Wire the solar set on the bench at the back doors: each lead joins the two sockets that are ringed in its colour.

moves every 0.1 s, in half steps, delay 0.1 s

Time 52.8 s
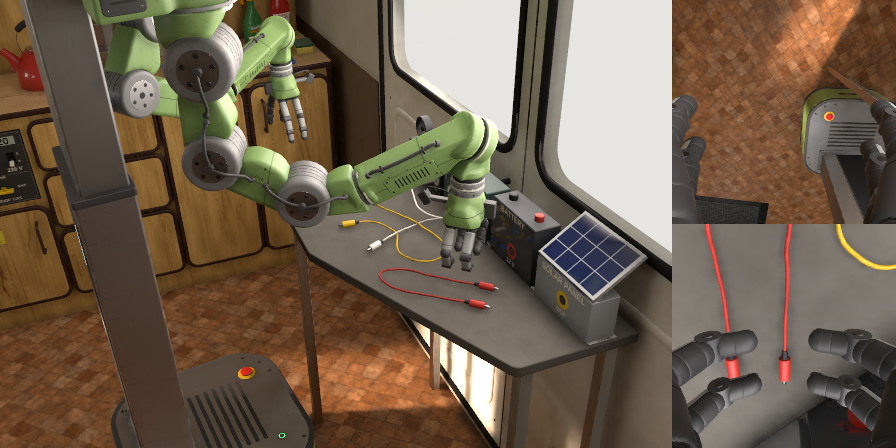C530 R550681525500600500542500591034t519475631i518525631m482525631r482475631e477642527 L455676687500600500545500411126t518574647i518426647m482426647r482574647e408633629

hold
hold
hold
R498498502
hold
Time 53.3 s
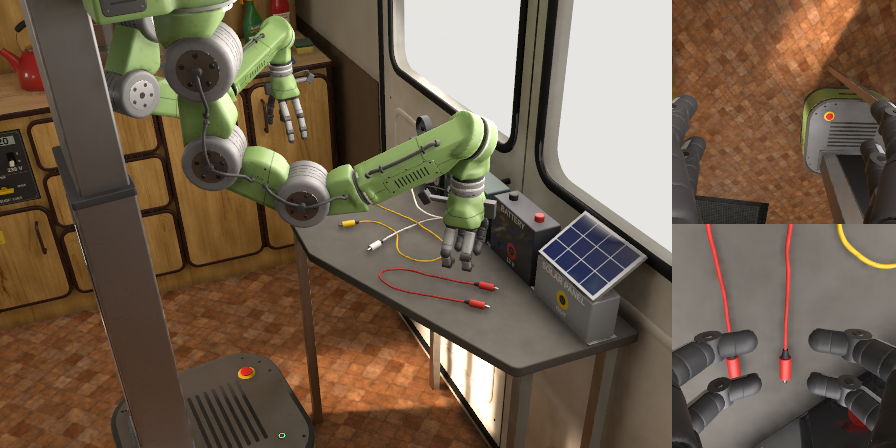C530 R550680525500600500542500591034t519475631i518525631m482525631r482475631e476642527 L455676687500600500545500411126t518574647i518426647m482426647r482574647e408633629

hold
hold
R509514497500502500500t500503500i500499500m500498500r500502500
R517532493t500506498i500494497m500494497r500506497
R522546487500502500500t500504500i500498500m500498500r500503500
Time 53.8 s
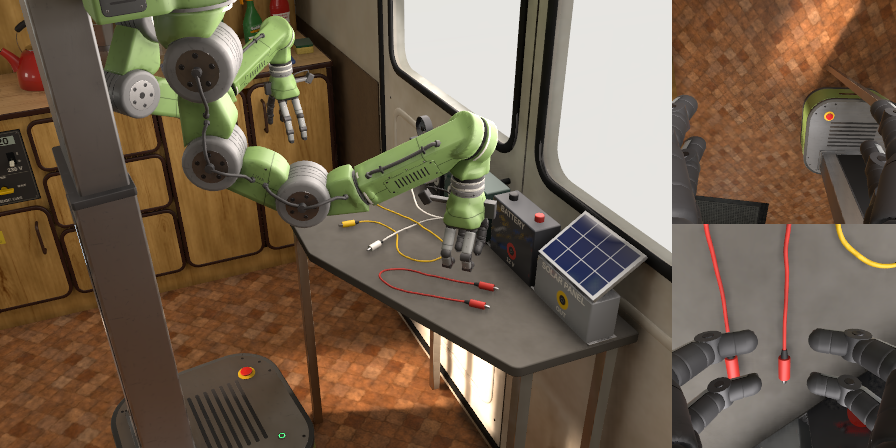C530 R551683525500600500543500590032t519476631i518524631m482524631r482475631e478643527 L455676687500600500545500411126t518574647i518426647m482426647r482574647e408633629

R522550487500504498500t500502499i500497499m500497499r500504499
R513546492t500505497i500491496m500490496r500510496
R505536497t500502501i500496501m500496501r500504501
R500522500t500502502i500497502m500497502r500503502
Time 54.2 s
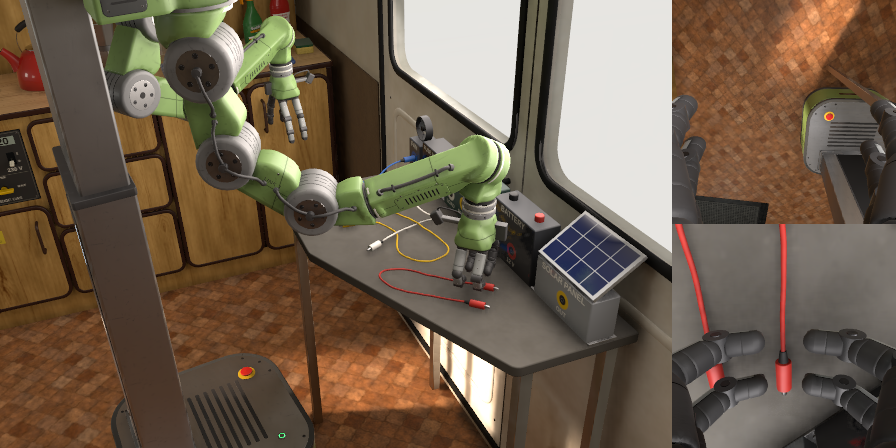C530 R555693522499600500544500590019t519482628i518517628m482517628r482483628e480647526 L456676687500600500545500411126t518574647i518426647m482426647r482574647e408633629

R498510502t500501502i500498503m500498503r500502503
R498504500t500503501i500496501m500496501r500504501
Rt500504500i500495500m500495500r500505500
Rt500505500i500495500m500495500r500505500
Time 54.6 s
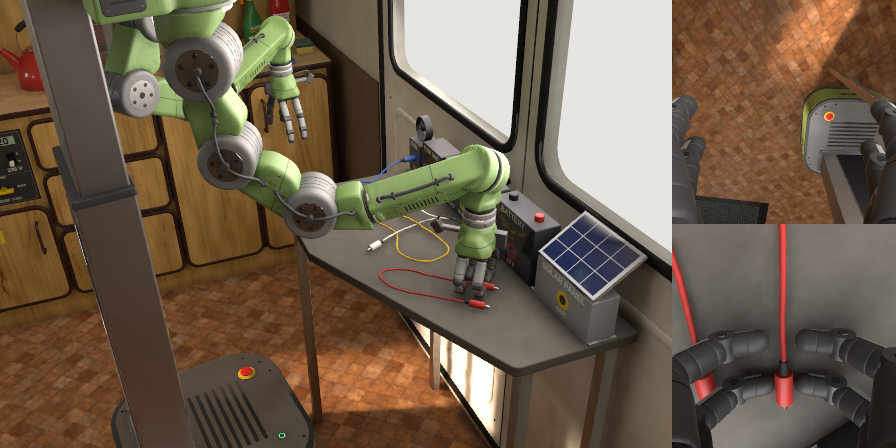C530 R555695522500600500544500590014t519484631i518514631m482514631r482486631e480647526 L455676687500600500545500411126t518574647i518426647m482426647r482574647e408633629

Rt500504500i500495500m500500499r500500499
Rt500504500i500495500m500500499r500500499
Rt500504500i500495500
Rt500504500i500495500
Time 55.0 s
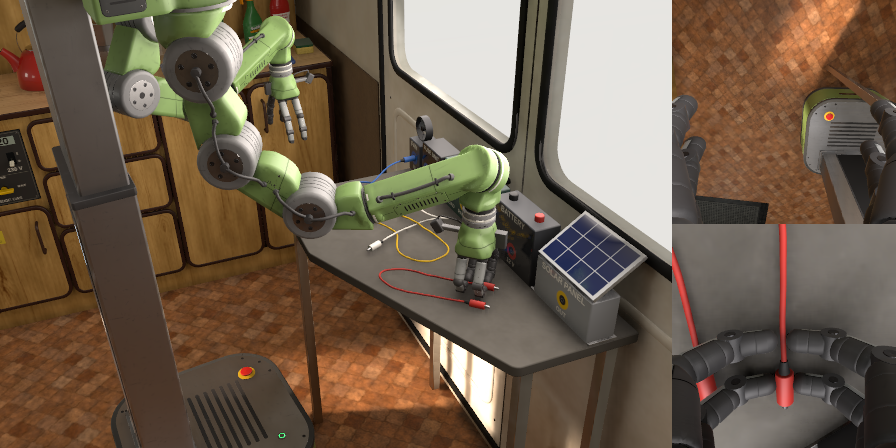C530 R555695522500600500544500590003t519490631i518508631m482514631r482486631e479648526 L455676687500600500545500411126t518574647i518426647m482426647r482574647e408633629

Rt500504500i500495500
Rt500504500i500494500
Rt500500499i500498499
Rt500506495i500490493m500491495r500509495
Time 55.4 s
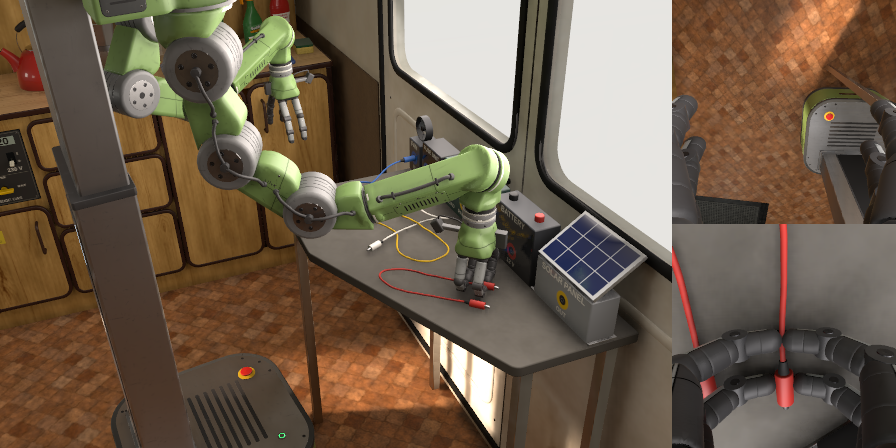C530 R555695522500600500544500590000t519491632i518507632m482514631r482486631e480647526 L455676687500600500545500411126t518574647i518426647m482426647r482574647e408633629

Rt500511492i500483488m500483491r500517491
Rt500514490i500479484m500480487r500520487
Ri500480486m500481488
Rm500482489r500519488
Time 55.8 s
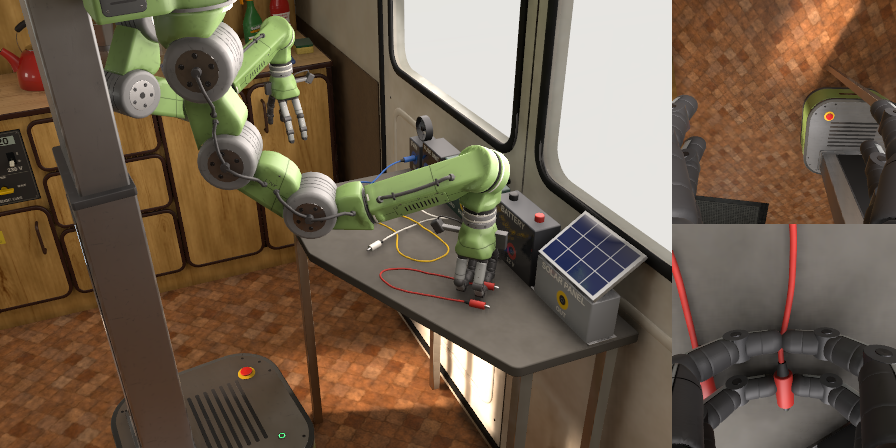C530 R555696522500600500544500590000t519493630i518505630m482511629r482488629e479648526 L455676687500600500545500411126t518574647i518426647m482426647r482574647e408633629

R496496501t500514490i500478483m500479486r500522486
R494478511500498500500t500517487i500474478m500475482r500526481
R494458525500494500500t500518486i500473477m500475481r500527480
R489456543500484500500
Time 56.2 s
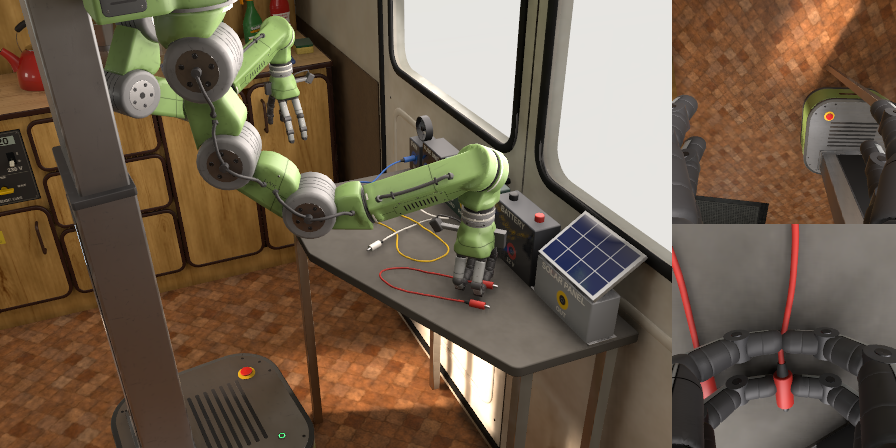C530 R555693524500600500543500590000t519493630i518505630m482511629r482488629e479646527 L456676687500600500545500411126t518574647i518426647m482426647r482574647e408633629

R483466558500474502500
R480480564500468502500r500527481
R480490562500464500500m500475482
R482494560502464500500
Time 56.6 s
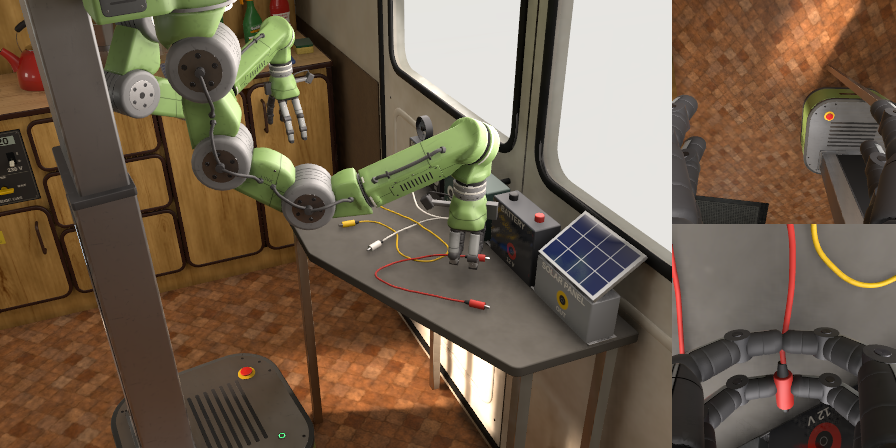C530 R551687536500600499524501597000t519493630i518505630m482511629r482488629e477645531 L455676687500600500545500411126t518574647i518426647m482426647r482574647e408633629

R482494560502464502500
R482494562502464502500
R482494560500466500500
R482494560500466500500
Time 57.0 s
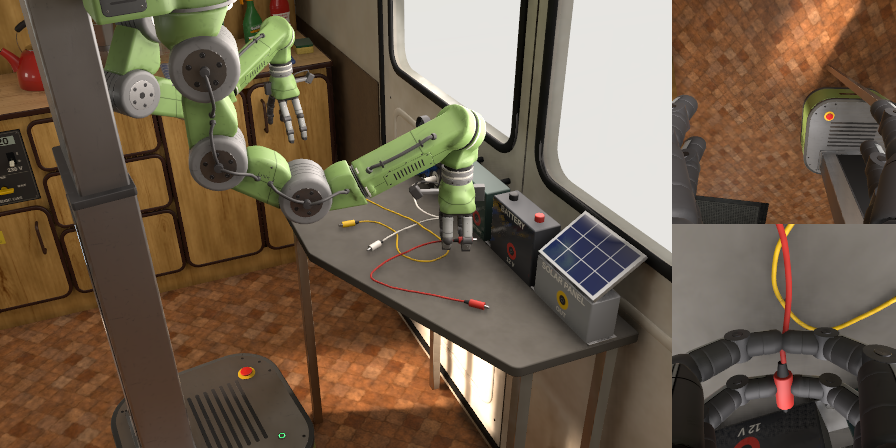C530 R547686550499600500497500600000t519493630i518505630m482511629r482488629e475644536 L455676687500600500545500411126t518574647i518426647m482426647r482574647e408633629

R485496558500466502500
R498500550502472502500
R510502538502480500500
R509502520
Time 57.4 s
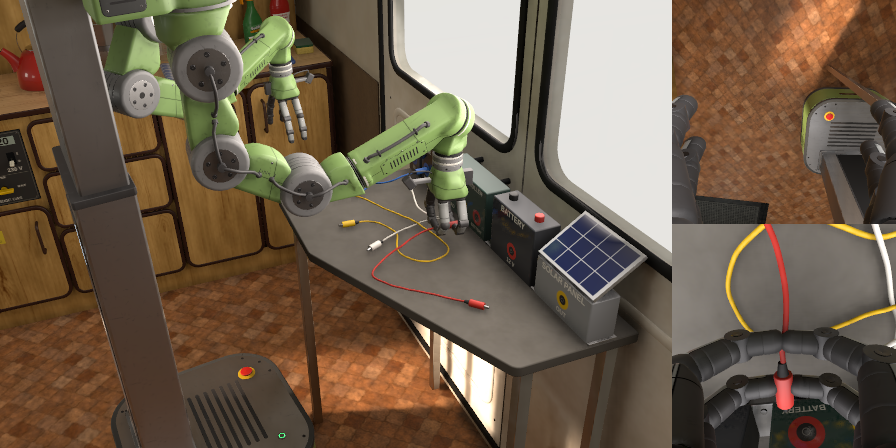C530 R546685561498600499475501597000t519493630i518505630m482511629r482488629e477643540 L455676687500600500545500411126t518574647i518426647m482426647r482574647e408633629

hold
hold
hold
hold
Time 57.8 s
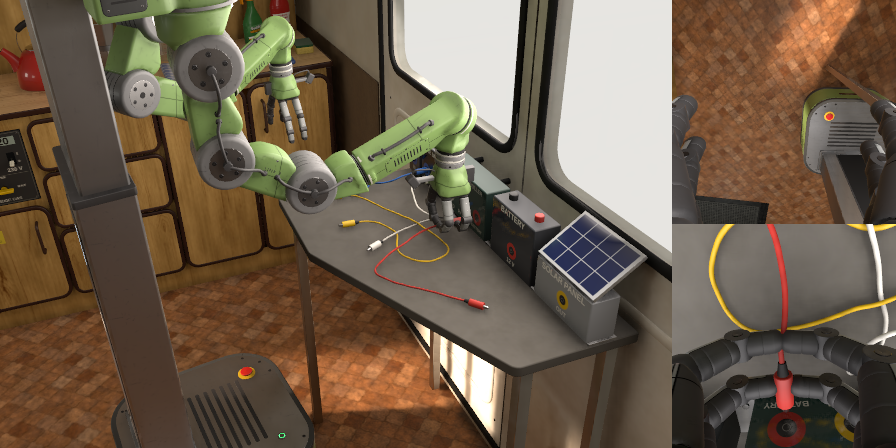C530 R547686563498600499473500596000t519493630i518505630m482511629r482488629e477643540 L455676687500600500545500411126t518574647i518426647m482426647r482574647e408633629

hold
R500500498
hold
hold
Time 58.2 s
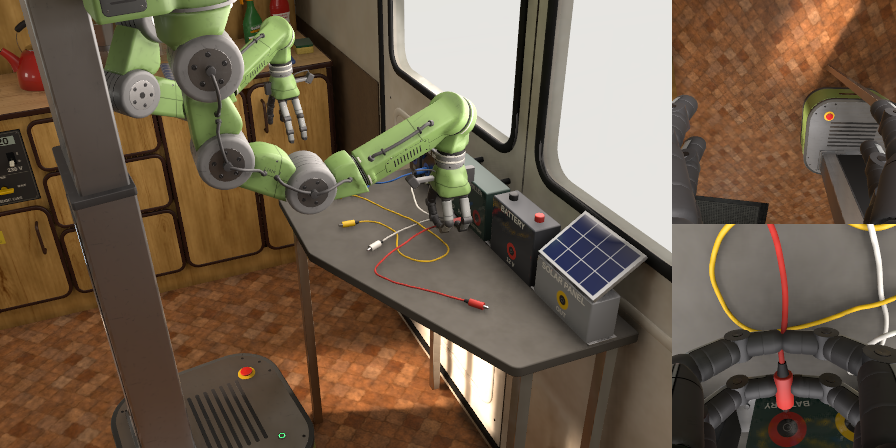C530 R547686563498600499473500596000t519493630i518505630m482511629r482488629e477643540 L455676687500600500545500411126t518574647i518426647m482426647r482574647e408633629

R498498498
hold
R500498498
R510500502500498500500
R517502505500496498500
R519502507
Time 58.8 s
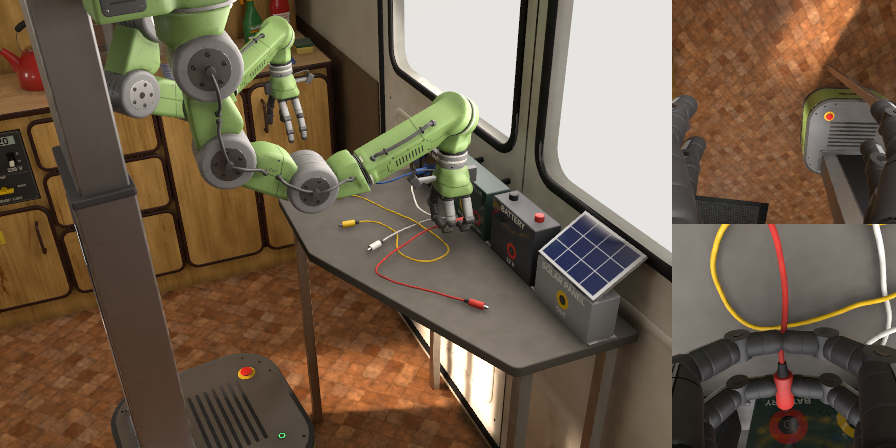C530 R549686563499600499472500596000t519493630i518505630m482511629r482488629e479643540 L455676687500600500545500411126t518574647i518426647m482426647r482574647e408633629

R515500507
R515496505
R514494504
R514494504
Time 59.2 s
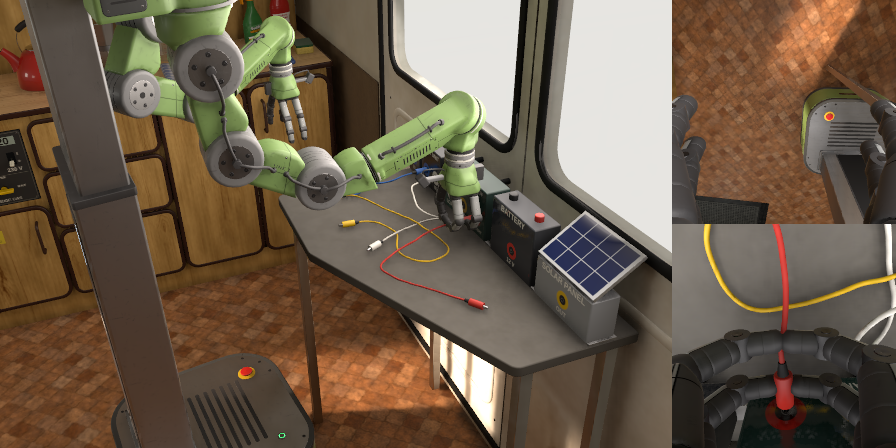C530 R553686565499600499471500596000t519493630i518505630m482511629r482488629e482641542 L455676687500600500545500411126t518574647i518426647m482426647r482574647e408633629

R515494505
R519494505
R521496505
hold
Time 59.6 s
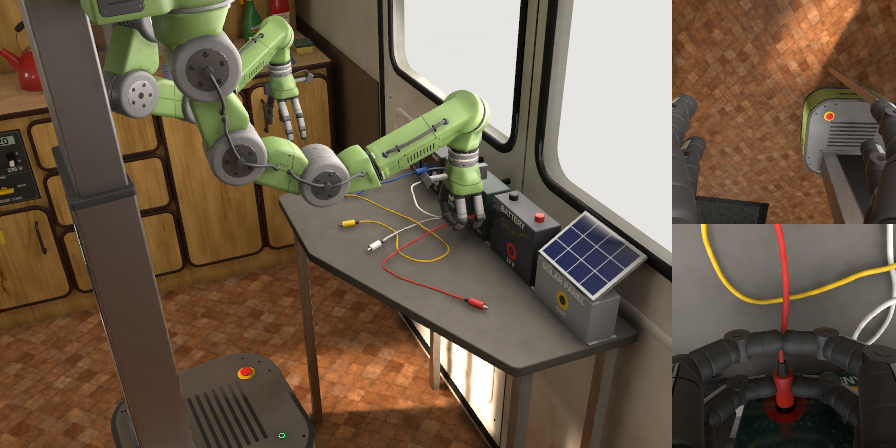C530 R555686565499600499471500596000t519493630i518505630m482511629r482488629e484641542 L455676687500600500545500411126t518574647i518426647m482426647r482574647e408633629

hold
R502494498
R492494497
R492496497m500474481r500527480
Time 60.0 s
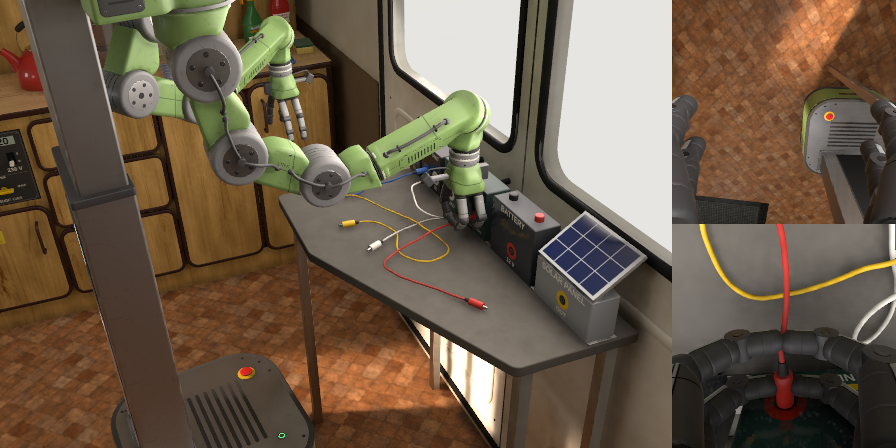C530 R554686565499600499471500596000t519493630i518505630m482511629r482488630e483641542 L455676687500600500545500411126t518574647i518426647m482426647r482574647e408633629

hold
hold
R498496500i500474478m500475482
R502496500t499511492i500481486m500481488r500520487
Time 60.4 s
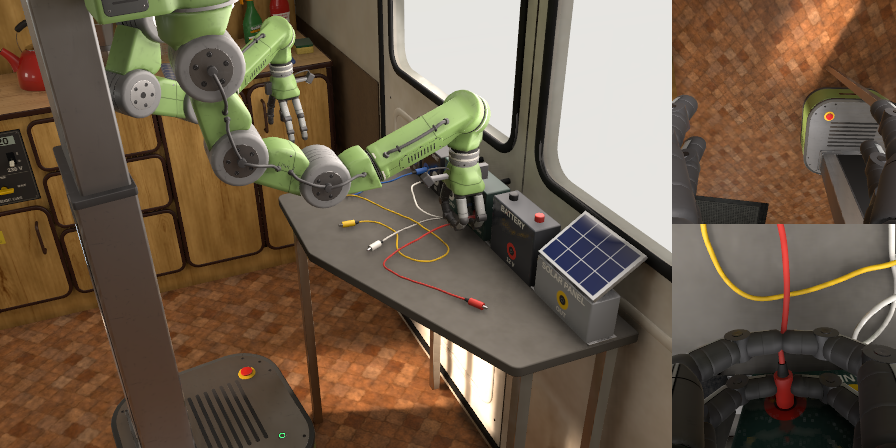C530 R554686565499600499471500596000t519493630i518505630m482511629r482488629e483641542 L456676687500600500545500411126t518574647i518426647m482426647r482574647e408633629

Rt500499498i500499496m500495497r500506496
R498494498t500489500i500512500m500506501r500495500
R488476488500504498500t500488501i500514501m500508501r500493501
R476460474500510498500t500494502i500509502m500502501r500499501
